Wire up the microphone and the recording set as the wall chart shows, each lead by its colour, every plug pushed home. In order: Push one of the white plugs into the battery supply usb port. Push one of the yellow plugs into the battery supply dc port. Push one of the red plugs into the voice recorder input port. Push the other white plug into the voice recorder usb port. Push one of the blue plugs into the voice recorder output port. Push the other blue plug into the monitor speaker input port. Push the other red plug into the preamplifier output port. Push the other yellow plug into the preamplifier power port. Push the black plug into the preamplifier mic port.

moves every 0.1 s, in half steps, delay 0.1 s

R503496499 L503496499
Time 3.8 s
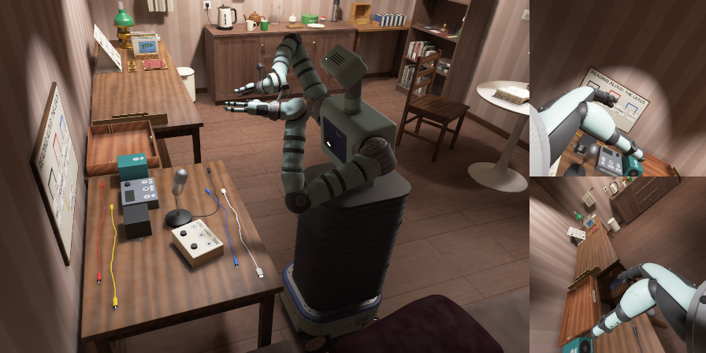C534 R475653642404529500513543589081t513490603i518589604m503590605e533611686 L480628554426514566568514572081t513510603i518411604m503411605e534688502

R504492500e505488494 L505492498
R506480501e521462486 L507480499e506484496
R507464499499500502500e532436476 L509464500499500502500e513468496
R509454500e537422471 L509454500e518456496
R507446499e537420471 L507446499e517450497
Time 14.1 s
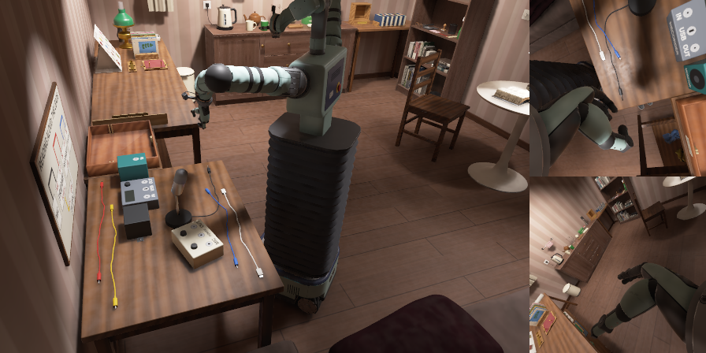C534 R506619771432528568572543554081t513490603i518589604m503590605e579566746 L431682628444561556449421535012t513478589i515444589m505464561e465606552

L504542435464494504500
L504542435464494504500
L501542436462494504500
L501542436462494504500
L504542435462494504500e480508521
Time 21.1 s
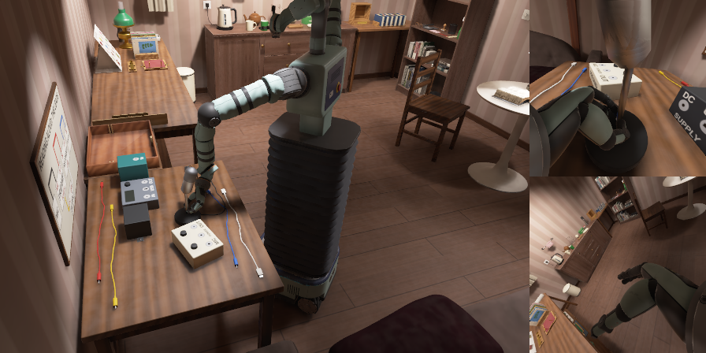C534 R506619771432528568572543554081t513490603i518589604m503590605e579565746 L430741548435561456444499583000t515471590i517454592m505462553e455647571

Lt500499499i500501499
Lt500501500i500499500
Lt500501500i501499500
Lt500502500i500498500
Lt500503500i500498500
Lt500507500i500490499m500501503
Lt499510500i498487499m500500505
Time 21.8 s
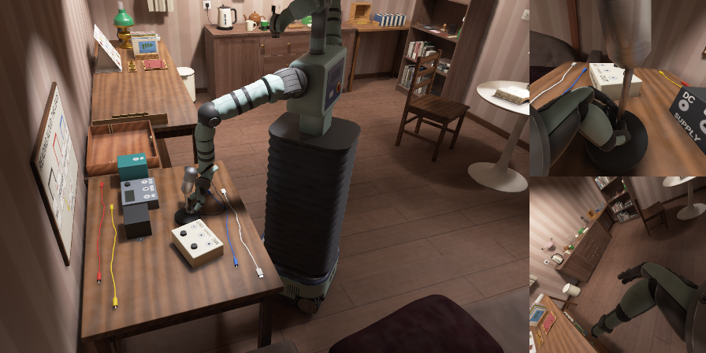C534 R506619771432528568572543554081t513490603i518589604m503590605e579565746 L430741548435561456444499583005t515474590i516451593m505462553e455647571

Lt499508500m500500505
Lt499503500m500500505
Lm500500504
Lm500500503
Lm500500502
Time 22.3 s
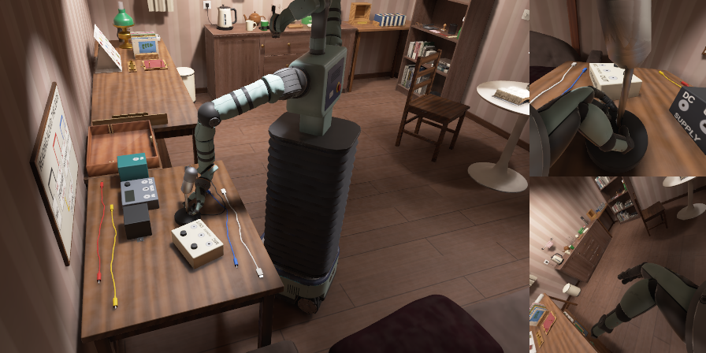C534 R506619771432528568572543554081t513490603i518589604m503590605e579565746 L430741548435561456444499583019t514482590i514438592m505463560e455647571

hold
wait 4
L506496501
L513492506
L522486513
L536480518500498500500
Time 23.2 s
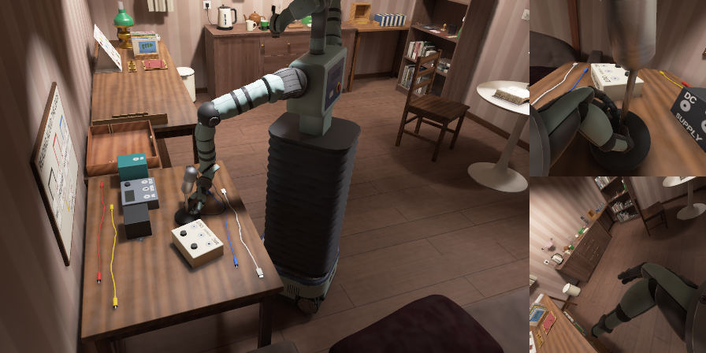C534 R506619771432528568572543554081t513490603i518589604m503590605e579565746 L433740549435562456444499583019t514482590i514438592m505463562e454646571

L550476516500494500500
L566474506503488499500
L579472495504482500500
L587470483504478500500
L586472471505474498500
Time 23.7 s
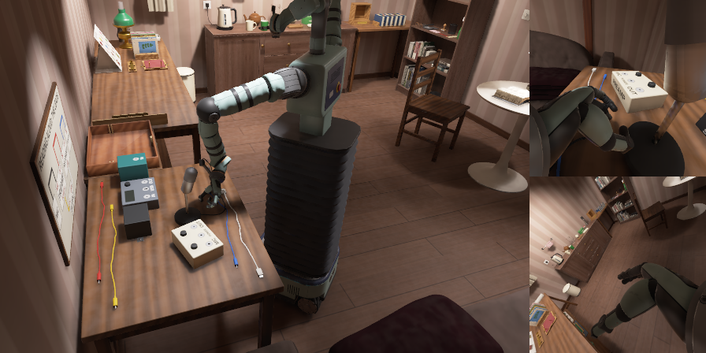C534 R506619772432528568572543554081t513490603i518589604m503590605e579565746 L449734551439563451436497576019t514482590i514438592m505463562e455641568

L577478458505470498500
L569480447505468498500
L562482439508466497500
L555484434508464497500
L554486433507464499500
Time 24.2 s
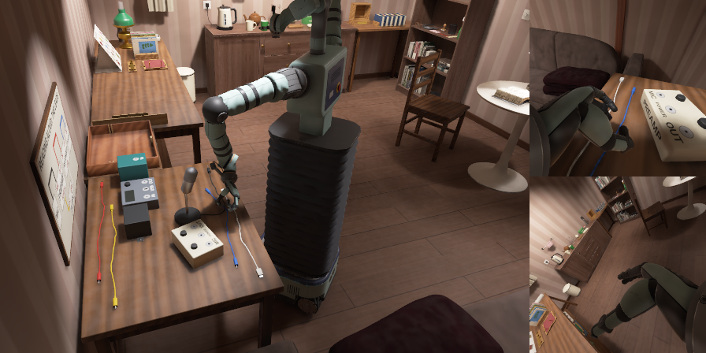C534 R506619771432528568572543554081t513490603i518589604m503590605e579565746 L471729535459568439414494551019t514482590i514438592m505463562e464632550

L554486433507464499500
L551488434508466497500
L549494433508466497500
L547504434507464499500
L544512435507464499500
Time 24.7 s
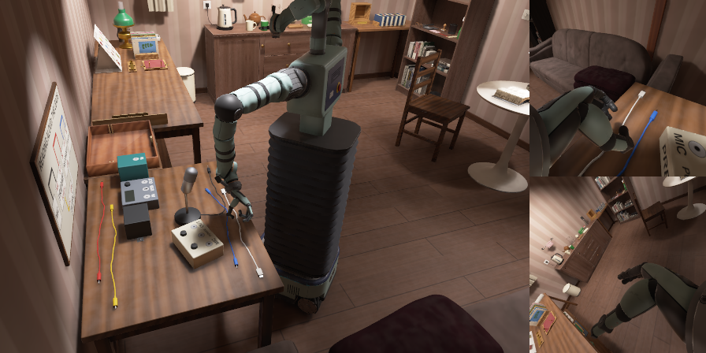C534 R506619771432528568572543554081t513490603i518589604m503590605e579565746 L484728517480572434403493522019t514482590i514438592m505463562e474626540

L539518435510466498500
L538520434510466498500
L538522434508464497500
L538522437508466497500
L537520440507468499500
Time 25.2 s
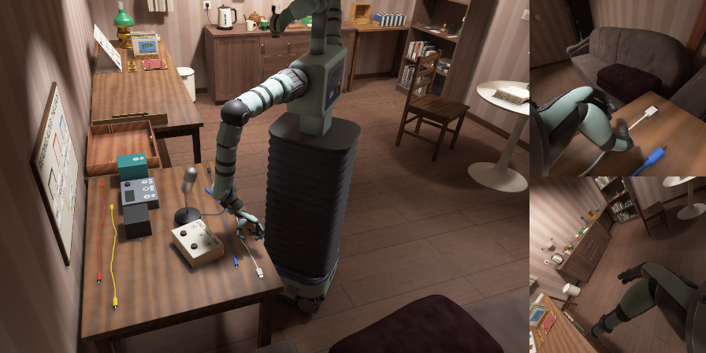C534 R506619771432528568572543554081t513490603i518589604m503590605e579565746 L495734499503578437401495488019t514482590i514438592m505463562e480629535

L531516446506472501500
L523510462506480501500
L514504480504488500500
L508500493500494500500
hold
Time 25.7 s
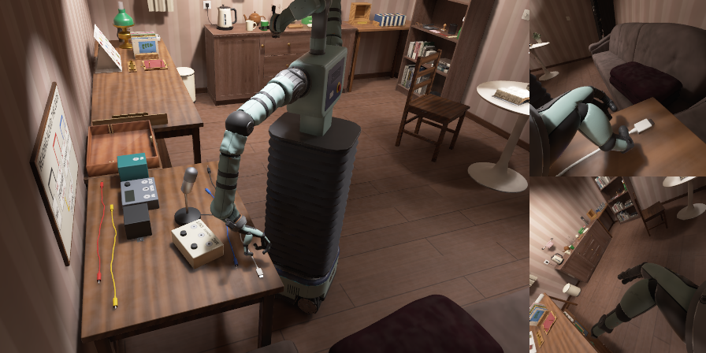C534 R506619771432528568572543554081t513490603i518589604m503590605e579565746 L502739488516581443405496468019t514482590i514438592m505463562e483637534

L501496503
hold
hold
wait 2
L504504493502500501500
L504514482502498501500
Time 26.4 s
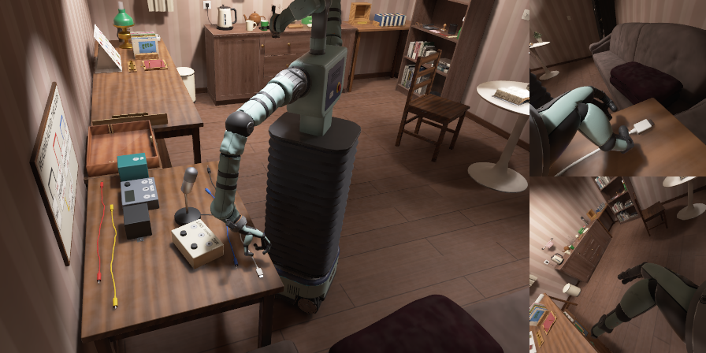C534 R506619771432528568572543554081t513490603i518589604m503590605e579565746 L502739488516581443405496468019t514482590i514438592m505463562e484639534

L506526470502498501500
L507536463504498502500
L508536470
L507532481t501498500i500503500
L504524491499500502500t501495500i500505500
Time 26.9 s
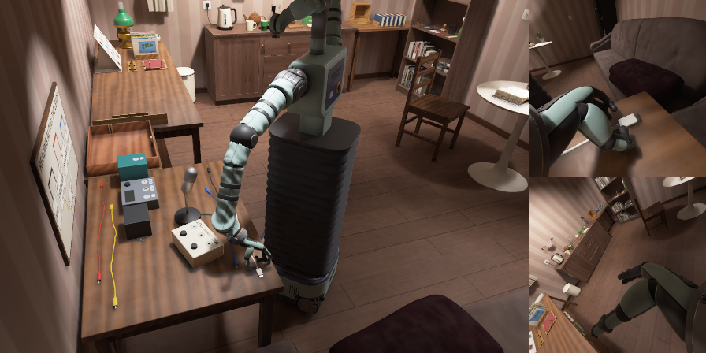C534 R506619771432528568572543554081t513490603i518589604m503590605e579565746 L503748480517582445406496466019t514482590i514438592m505463562e488654535

L502514496i500505500
L501506498i500504500
Li500504501
Lt500499500i500504501
Lt499502500i500504501
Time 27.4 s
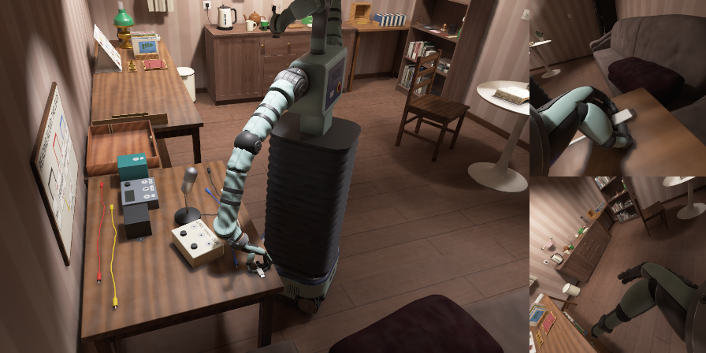C534 R506619772432528568572544554081t513490603i518589604m503590605e579565746 L504750479517582445406496466011t515477590i515444591m505463562e490657536

Lt499503500i500504501
Li500504501
Li500504501
Li500504501
Li500504501
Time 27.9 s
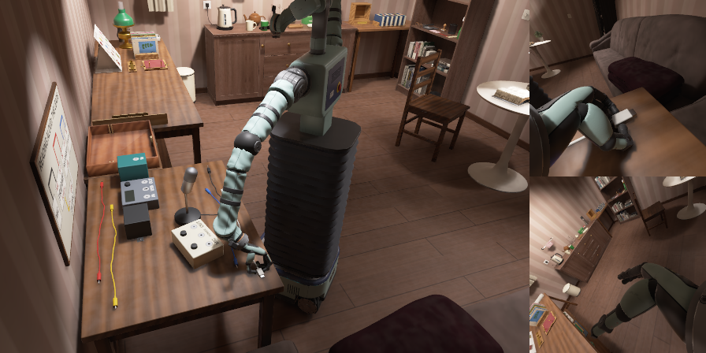C534 R506619772432528568572543554081t513490603i518589604m503590605e579565746 L504750479517582445406496466011t514479590i515448591m505463562e490657536

Li500504501
Lt500497500i500502500
Lt501488496i501508495m500500498
Lt502481492i503514491m500500497
Lt502480490i504517488
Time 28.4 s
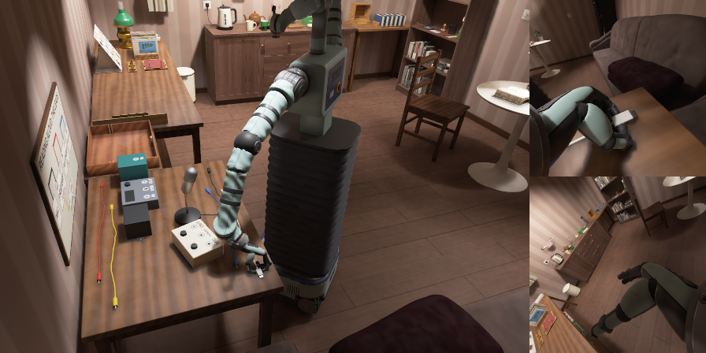C534 R506619772432528568572543554081t513490603i518589604m503590605e579565746 L504750479516582445406496466008t514478590i515451591m505463562e490657536

Lt502480489i504519488m500500497
hold
Lt501480489m500500497
L500504500
L500496500
L500484500i504520487m500500498
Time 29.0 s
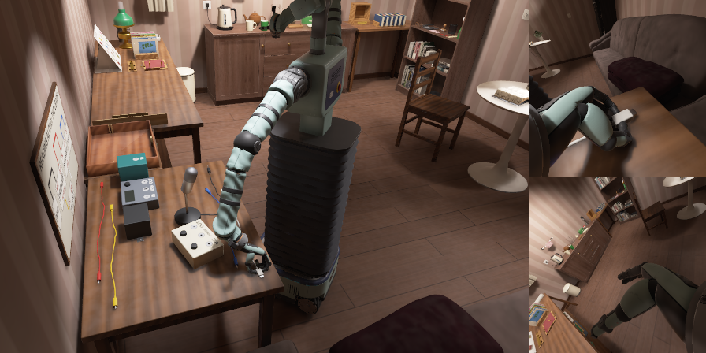C534 R506619772432528568572543554081t513490603i518589604m503590605e579565746 L504750479516582445406496466007t515476591i516450591m505463556e489657536

L500462500t501482490i504519487m500500498
L498442508500504500500t500487492i503516490m500500498
L496428522501510498500t499491495i502512493m500500498
L490424538504518497500t500489493i503514491
L480432557504524497500t500487492i503516490m500499499
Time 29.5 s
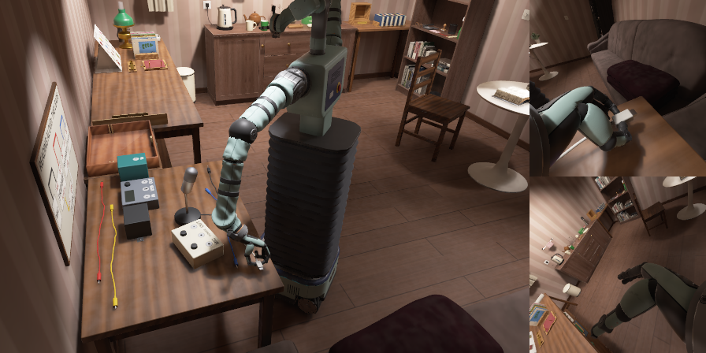C534 R506619771432528568572543554081t513490603i518589604m503590605e579565746 L502737482513582445404496472007t515476591i515450592m505463553e485635532

L470444572504528496500t500485491i504518488
L465456583504530496500t501483490i504519486
L463466587504530496500t501481489i504521485
L460472589504530496500
L459474591506532496500
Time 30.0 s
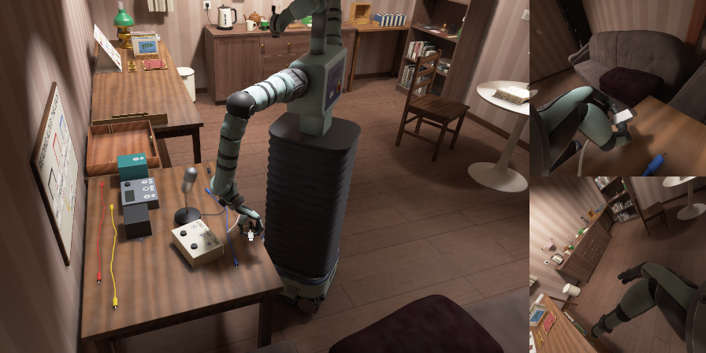C534 R506619771432528568572543554081t513490603i518589604m503590605e579565746 L494726500501584446400499496007t515476591i515450592m505462553e484620533

L461474592505532498500
L461476592504532497500
L458478593504532496500e473502518
L458480593504532496500
L459478591504532497500
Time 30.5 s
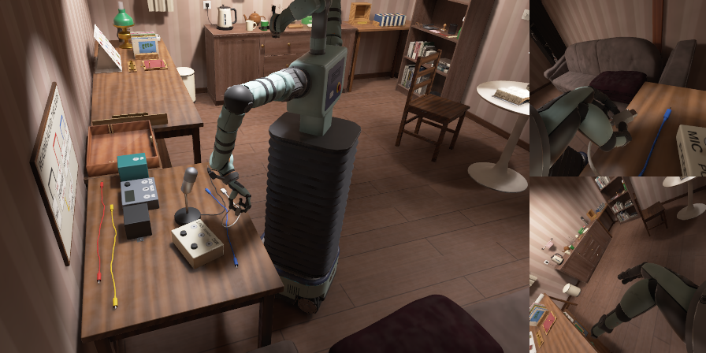C534 R506619771432528568572543554081t513490603i518589604m503590605e579565746 L482720526488587452404502527007t515476591i515451592m505462553e481616535

L457480590504532497500
L455480589504532497500
L454482587504534496500
L449484584504534496500
L444484581505532498500t501483489i504519486
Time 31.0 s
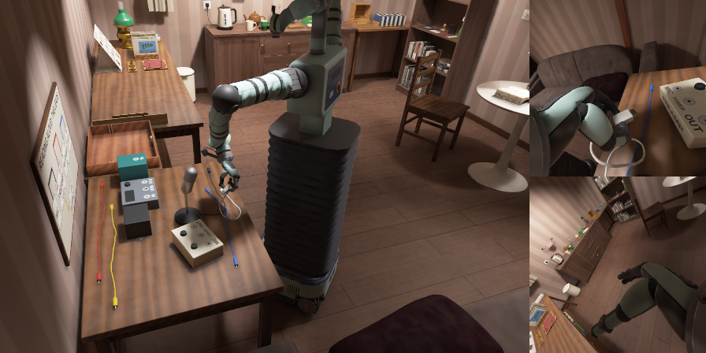C534 R506619771432528568572543554081t513490603i518589604m503590605e579565746 L467715553477590462419503559007t515476591i515451592m505462553e469620545

L437486576505532498500t500487492i503515489m500500499
L432490569504532497500t499492495i502512493
L426494559504534497500i502511493
L418496548505534498500t500491495i501512492
L411500531506532496500t501489494i500513491
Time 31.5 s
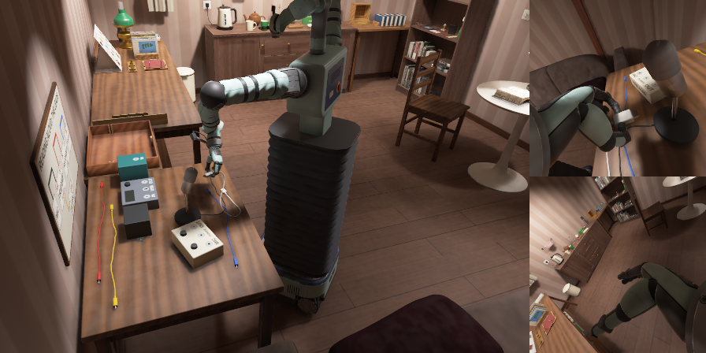C534 R505619772432528568572543554081t513490603i518589604m503590605e579565746 L450713571470592473439503579007t514475591i519451592m505462552e460622555

L409504512505532498500t502487493i501516489m500500501
L409506490504530500500t502485492i504518488
L411508469504524500500t502483490i504519486
L418512450503514499500t502481489i504521484
L428516435502508501500
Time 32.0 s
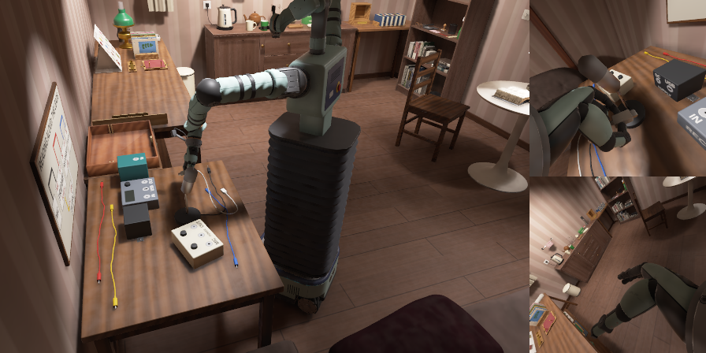C534 R506619772432528568572543554081t513490603i518589604m503590605e579565746 L424715573467593486463501593007t514476591i516450592m505462553e457622560

L439520425
L451526419t503481489
L466540420
L480554428
L493562443
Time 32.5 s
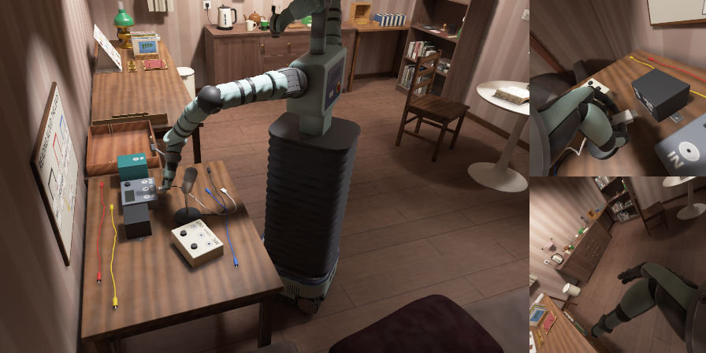C534 R506619771432528568572543554081t513490603i518589604m503590605e579565746 L407723554467594488466500594007t513476591i516450592m505462553e458629558

L502564461
L504558478
L504548488
L504534493
L504520497
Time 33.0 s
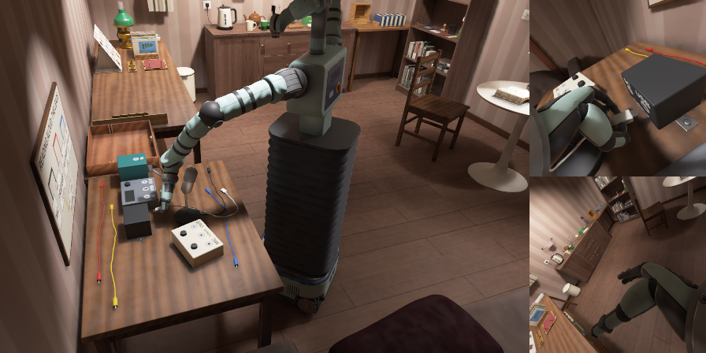C534 R505619771432528568572543554081t513490603i518589604m503590605e579565746 L406740545467594488466500594007t514476591i516450592m505462553e458643562

L503508499t503483490i504519486
Lt502487493i503516489m500500499
Lt501492495i502512492
Li502511493
hold
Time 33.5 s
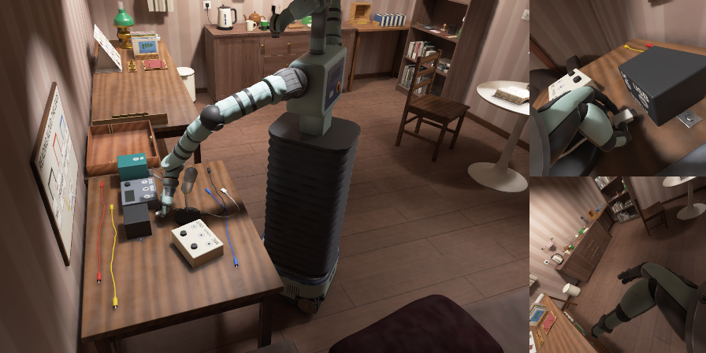C534 R506619771432528568572543554081t513490603i518589604m503590605e579565746 L406743544466593488466500594007t515476592i515450592m505462552e458646563

hold
hold
L501494498495502506500
L497492496492504512500
L495492497490506515500
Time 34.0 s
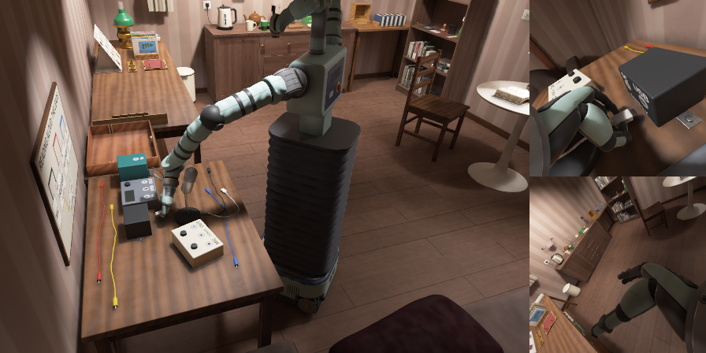C534 R505619771432528568572543554081t513490603i518589604m503590605e579565746 L406743544465593487467501594007t515476591i515450592m505462552e458646563

L493492496488506519500
L494494495489506517500
L496494496489504513500e497504510
L499494497494502508500
hold
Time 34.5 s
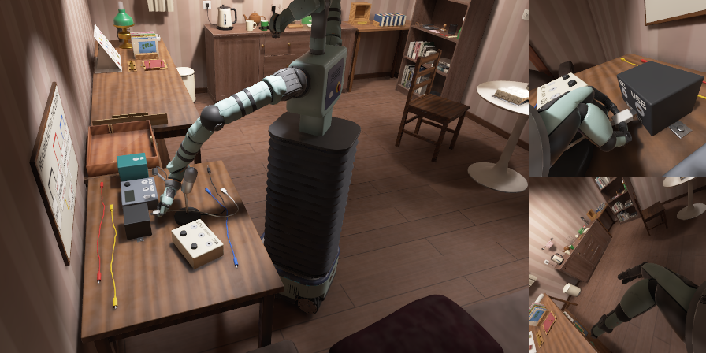C534 R506619771432528568572543554081t513490603i518589604m503590605e579565746 L403741543451585480471506596007t515476591i515450592m505462552e458647564

hold
Lt499493496m500500501
hold
hold
L500496500500496496500
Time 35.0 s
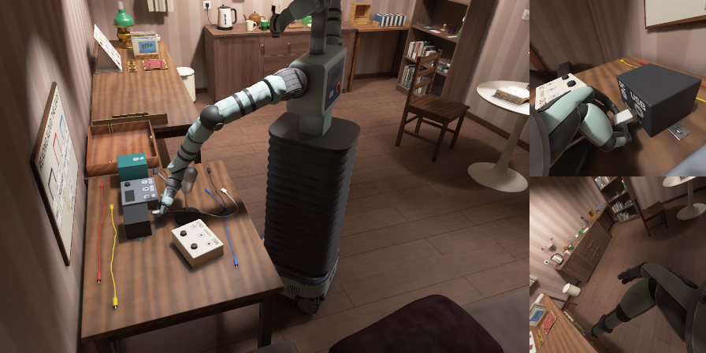C534 R506619771432528568572543554081t513490603i518589604m503590605e579565746 L403741543450584480471506596007t514476591i515450592m505462553e458647564

L497496501502494492500
L499498502501496494500
L500496500
L498496499
L496496498498500499500
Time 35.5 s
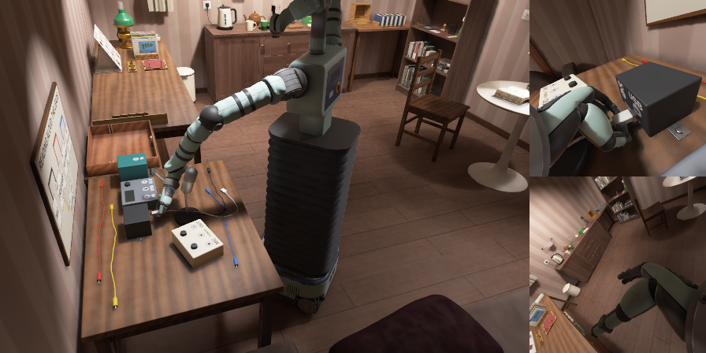C534 R505619771432528568572543554081t513490603i518589604m503590605e579565746 L402742542454586479469507595007t514476591i515450592m505462553e458648565

L496496496488500496500
L495496497483500494500t500491496i503513492
L495496497500500500500t501489495i503515491
L496498496521500508500t503487493i504516489
L497498496526500511500t503485492i504518487
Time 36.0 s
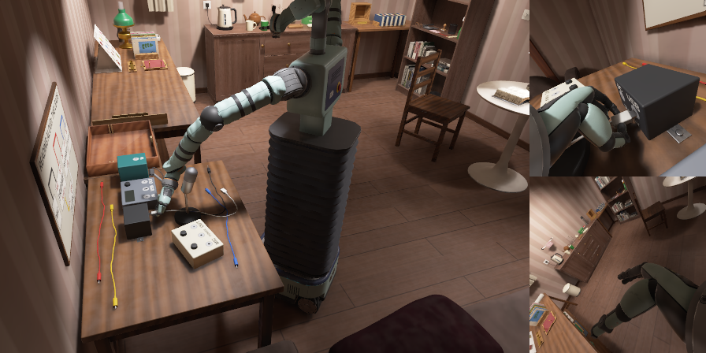C534 R506619772432529568572543554081t513490603i518589604m503590605e579565746 L402741542455586476469510594007t512476591i515450592m505462553e457650568

L497496496521500508500t503483491i504519486
L497496496502500501500t504481489i505521484
L495496497485502495500
L494498499487502496500
hold
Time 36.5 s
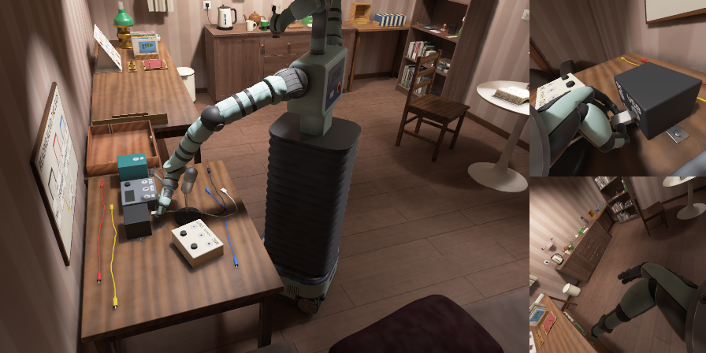C534 R506619771432528568572543554081t513490603i518589604m503590605e579565746 L401742542454587480469505595007t512476591i515450592m505462553e458648565

hold
L495496497500500500500
hold
hold
hold
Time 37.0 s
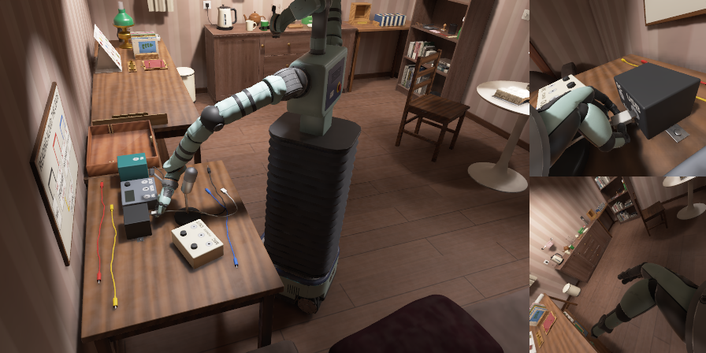C534 R506619772432528568572543554081t513490603i518589604m503590605e579565746 L401741542454587479469507595007t512476591i515450592m505462553e458648566

L503496499
L509496500
L509498500t503483490i504519486
L505496498t501487493i503516489m500500499
L501494498t500492495i502512492
